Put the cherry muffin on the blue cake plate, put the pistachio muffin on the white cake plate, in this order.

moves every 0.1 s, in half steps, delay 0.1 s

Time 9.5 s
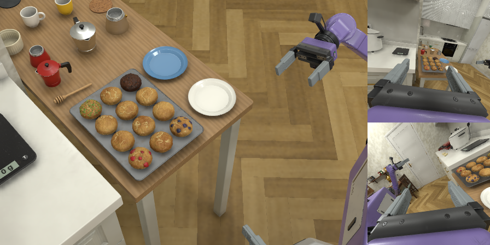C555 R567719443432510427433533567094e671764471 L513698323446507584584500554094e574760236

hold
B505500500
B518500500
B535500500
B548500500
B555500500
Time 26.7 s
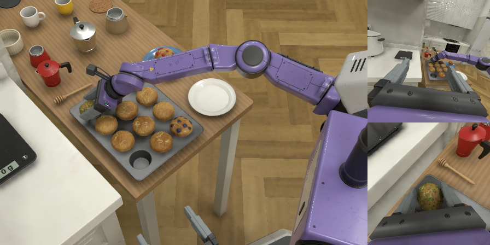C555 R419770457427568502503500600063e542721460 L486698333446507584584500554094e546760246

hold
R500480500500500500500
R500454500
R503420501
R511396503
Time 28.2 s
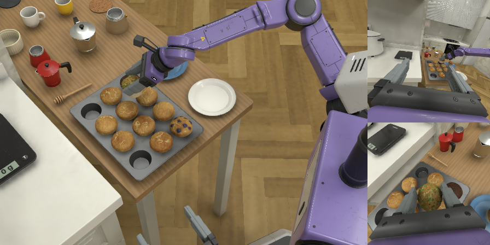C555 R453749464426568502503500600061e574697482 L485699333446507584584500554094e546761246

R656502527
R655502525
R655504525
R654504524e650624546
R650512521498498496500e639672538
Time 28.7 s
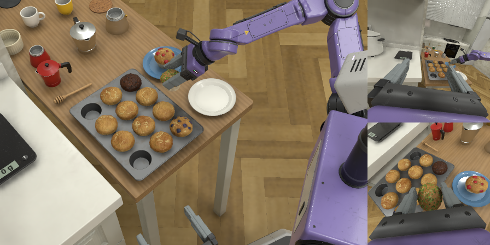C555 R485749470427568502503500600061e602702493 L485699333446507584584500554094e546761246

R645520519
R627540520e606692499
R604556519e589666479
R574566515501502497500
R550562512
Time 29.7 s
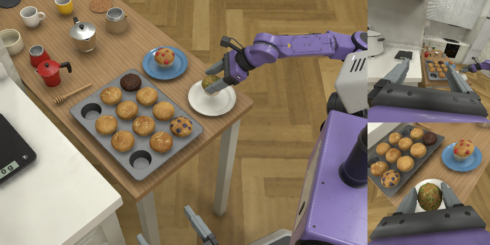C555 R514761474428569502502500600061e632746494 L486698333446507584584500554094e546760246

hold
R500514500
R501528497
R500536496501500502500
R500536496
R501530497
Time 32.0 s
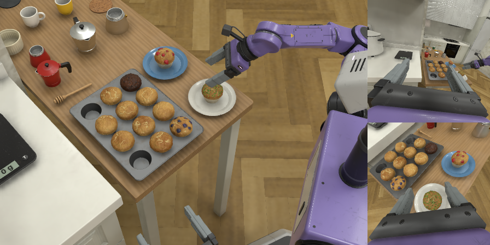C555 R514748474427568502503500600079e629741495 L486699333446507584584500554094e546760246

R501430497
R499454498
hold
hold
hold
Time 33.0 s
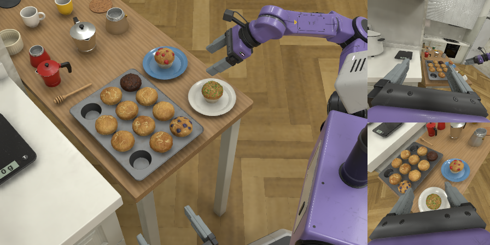C555 R514737474427568502503500600079e626734497 L486698333446507584584500554094e546760246

hold
hold
hold
hold
hold
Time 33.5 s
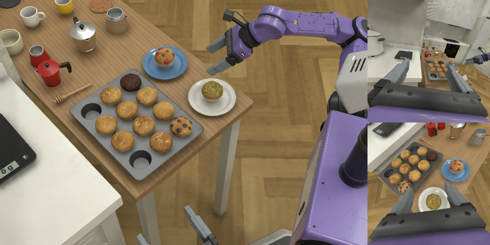C555 R514737474427568502503500600079e626734497 L486698333446507584584500554094e546760246

done
